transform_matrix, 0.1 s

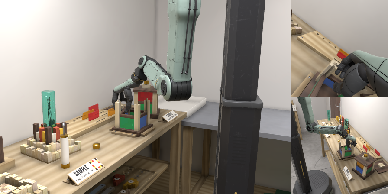R 389 -350 79, 1 -1 -100, 96 -29 1, 23, tips 19 35 148, 31 77 150, 8 77 150, -13 48 80. Base. Camera -4 1083 467, 19 -96 -21, -98 -19 1
matrix: 0.294 0.956 0.012 0.389 0.956 -0.294 -0.007 -0.350 -0.004 0.014 -1.000 0.079; gripper: 0.023; thumb: 0.019 0.035 0.148; index: 0.031 0.077 0.150; middle: 0.008 0.077 0.150; ring: -0.013 0.048 0.080
base: 0.000 0.000 0.000

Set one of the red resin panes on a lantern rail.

matrix: 0.295 0.956 0.012 0.389 0.956 -0.295 -0.007 -0.350 -0.003 0.013 -1.000 0.107; thumb: 0.019 0.034 0.148; index: 0.031 0.076 0.150; middle: 0.008 0.076 0.150
